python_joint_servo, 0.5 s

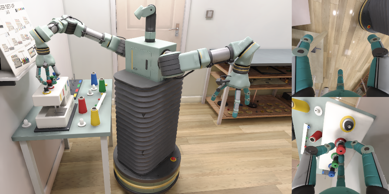R joints 122 32 -120 79 150 -102 124, 561 -238 251, 0 0 -100, 59 -81 0, 33, tips 0 -25 146, 23 8 147, -19 14 146. L joints 107 24 65 110 24 127 86, 163 587 277, 0 0 -100, 0 -100 0, 142, tips 0 82 147, 71 -41 147, -71 -41 147. Torso joints 239. Base. Camera 989 814 698, -67 -58 -46, -66 75 3
right.servo_j([2.124, 0.564, -2.093, 1.380, 2.613, -1.781, 2.168])
right.gripper.move(0.033)
right.move_thumb(0.000, -0.025, 0.146)
right.move_index(0.023, 0.008, 0.147)
right.move_middle(-0.019, 0.014, 0.146)
left.servo_j([1.864, 0.417, 1.129, 1.920, 0.421, 2.210, 1.496])
left.gripper.move(0.142)
left.move_thumb(0.000, 0.082, 0.147)
left.move_index(0.071, -0.041, 0.147)
left.move_middle(-0.071, -0.041, 0.147)
torso.move(0.239)
base.move(0.000, 0.000, 0.000)

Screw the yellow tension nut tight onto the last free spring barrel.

right.servo_j([2.157, 0.554, -2.096, 1.360, 2.658, -1.821, 2.175])
right.gripper.move(0.036)
right.move_thumb(0.000, -0.027, 0.146)
right.move_index(0.022, 0.013, 0.147)
right.move_middle(-0.023, 0.013, 0.147)
